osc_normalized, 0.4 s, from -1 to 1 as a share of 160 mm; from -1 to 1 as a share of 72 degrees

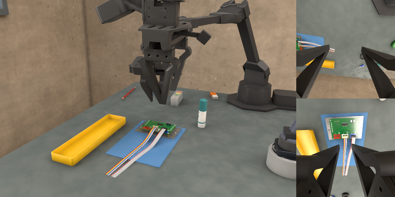R 368 -68 120, -2 -1 -100, -100 10 2, 25. L 260 252 257, 2 -1 -100, 1 100 -1, 66. Camera 166 649 389, 28 -90 -34, -95 -30 0

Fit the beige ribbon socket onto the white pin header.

done
